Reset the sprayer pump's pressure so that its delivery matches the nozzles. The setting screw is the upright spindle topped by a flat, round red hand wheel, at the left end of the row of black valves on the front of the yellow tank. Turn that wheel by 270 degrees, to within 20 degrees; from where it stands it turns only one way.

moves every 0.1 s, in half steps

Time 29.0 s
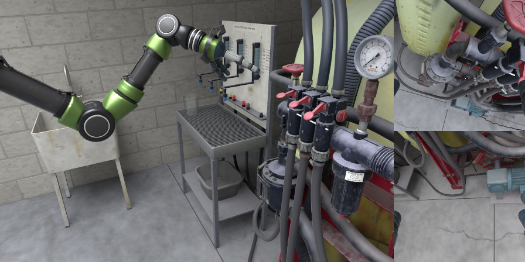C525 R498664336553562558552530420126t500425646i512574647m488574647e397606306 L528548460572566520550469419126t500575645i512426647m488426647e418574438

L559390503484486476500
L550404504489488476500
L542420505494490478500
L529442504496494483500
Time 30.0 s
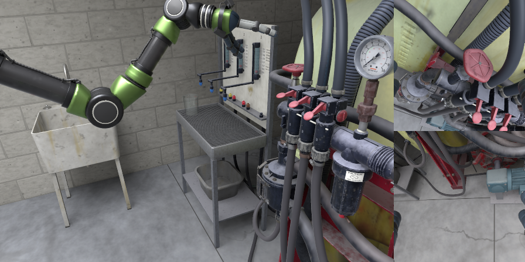C525 R498664336553562558552530420126t500425646i512574647m488574647e397606306 L538530461580556521550456425126t500575645i512426647m488426647e425565439

hold
L494496500
hold
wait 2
L500502500
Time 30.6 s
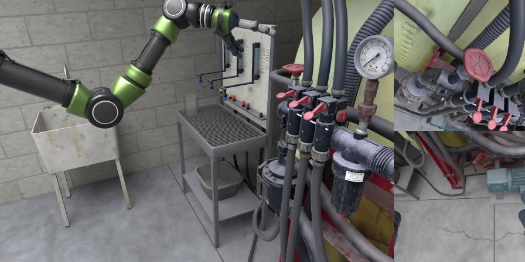C525 R498664336553562558552530420126t500425646i512574647m488574647e397606306 L538529461580556521550456425126t500575645i512426647m488426647e425565439

L516518498497500503500
L536540498493500506500
L555564497489500511500
L566582498488500512500
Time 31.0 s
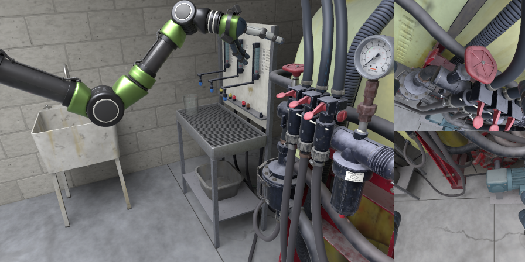C525 R498664336553562558552530420126t500425646i512574647m488574647e397606306 L543535461579559519551455427126t500575645i512426647m488426647e426563439

L563586500487500514500
L550580504487500514500
L532570507489500511500
L515560506
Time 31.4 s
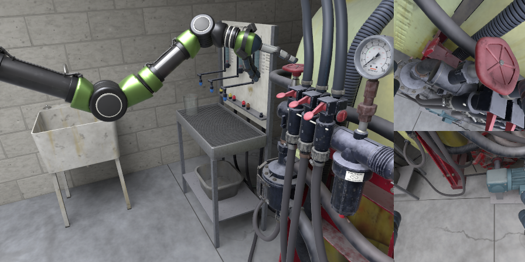C525 R498664336553562558552530420126t500425646i512574647m488574647e397606306 L552548461574566515555454430126t500575645i512426647m488426647e429559438

L503558503
L495558502500500500500
L485544509
L476538516t500495502
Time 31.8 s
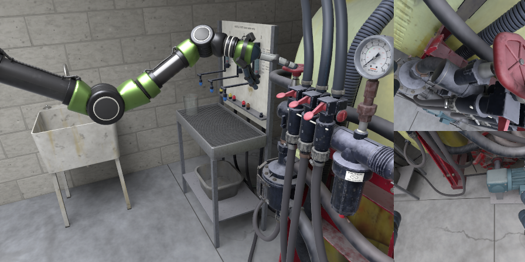C525 R498664336553562558552530420126t500425646i512574647m488574647e397606306 L552555463575565514555451432126t500585641i512426647m488426647e427562439

L474530526t500490505
R500500500 L475524533t500485507
L483520541t500481509
L491518548t500477511
